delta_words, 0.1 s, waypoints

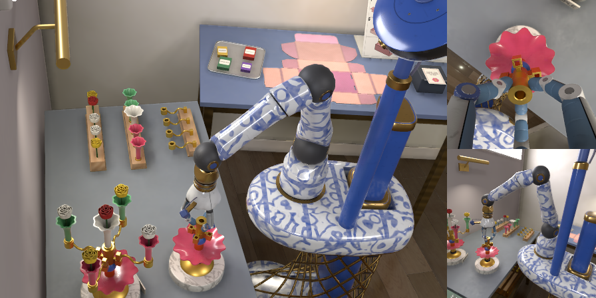R 59 1270 1075, 0 100 0, -46 0 89, 25, tips 0 -22 146, 17 9 146, -18 10 146. Base. Camera 1489, 7 68 73, 100 -10 0

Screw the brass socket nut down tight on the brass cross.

R away 1 cw 37 close 14t500513495i485492492m516489491 B500500500
